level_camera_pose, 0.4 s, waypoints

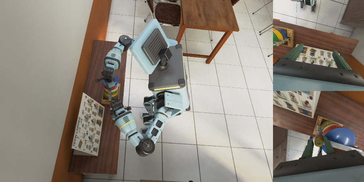R -87 1306 721, 0 100 1, -48 -1 87, 34. L -16 1317 482, 1 100 1, -4 1 -100, 100. Base. Camera 1586, 9 88 47, 100 -10 0
R478827430500600501452499587034 L496829370501600501496501400100 B500500500

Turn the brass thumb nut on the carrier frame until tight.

R478827430500600500452499588017 L496829371500600500496500400100
